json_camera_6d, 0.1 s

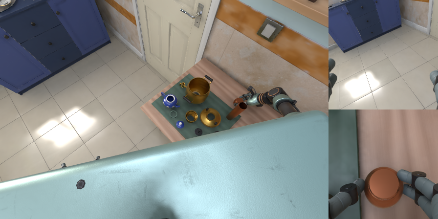R 473 -52 910, -27 3 96, 77 -59 24, 46, tips 0 -33 145, 12 27 147, -12 33 147. L -409 265 718, -40 -57 71, 91 -15 39, 126, tips 0 75 145, 12 -74 147, -12 -74 147. Base. Camera 867, 0 -41 -91
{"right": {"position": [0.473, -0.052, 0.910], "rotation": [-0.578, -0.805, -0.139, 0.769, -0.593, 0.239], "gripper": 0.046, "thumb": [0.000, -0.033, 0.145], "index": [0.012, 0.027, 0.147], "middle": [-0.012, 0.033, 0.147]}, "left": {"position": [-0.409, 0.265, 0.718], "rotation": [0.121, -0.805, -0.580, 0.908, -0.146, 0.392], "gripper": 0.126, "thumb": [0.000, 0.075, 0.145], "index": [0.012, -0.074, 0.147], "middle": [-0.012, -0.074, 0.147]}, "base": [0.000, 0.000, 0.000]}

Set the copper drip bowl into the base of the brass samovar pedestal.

{"right": {"position": [0.489, -0.032, 0.897], "rotation": [-0.680, -0.732, -0.039, 0.696, -0.661, 0.280], "gripper": 0.032, "thumb": [0.000, -0.019, 0.142], "index": [0.012, 0.017, 0.144], "middle": [-0.012, 0.021, 0.145]}, "left": {"position": [-0.409, 0.265, 0.718], "rotation": [0.121, -0.805, -0.581, 0.908, -0.146, 0.392], "gripper": 0.126, "thumb": [0.000, 0.075, 0.145], "index": [0.012, -0.074, 0.147], "middle": [-0.012, -0.074, 0.147]}, "base": [0.000, 0.000, 0.000]}
